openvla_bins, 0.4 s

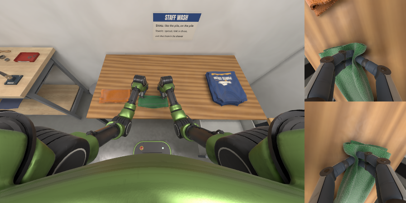R 98 -47 945, 11 65 75, 41 66 -64, 2, tips 0 -9 143, 12 10 145, -12 10 145. L -87 -54 949, -13 65 75, 44 -64 63, 2, tips 0 9 142, 12 -9 144, -12 -11 145. Base. Head 0 63. Camera 1663, 0 -45 -89

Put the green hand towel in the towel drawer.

128 127 125 136 122 129 0 128 128 128 128 128 128 128 128 128 127 127 124 138 133 126 0 128 128 128 128 128 128 128 128 128 128 128 128 128 128
